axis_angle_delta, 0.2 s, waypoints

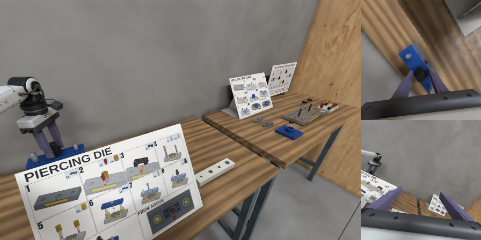R 371 -129 1397, 67 74 -7, 69 -59 42, 128. L 351 718 1006, 0 0 -100, -84 -55 0, 52. Base. Head 28 28. Camera 151 43 1405, 78 41 -47, 47 -88 0

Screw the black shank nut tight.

left position: 0.0 0.0 0.0; rotation: 0.00 0.00 1.00 25.6
base: 0.0 0.0 0.0
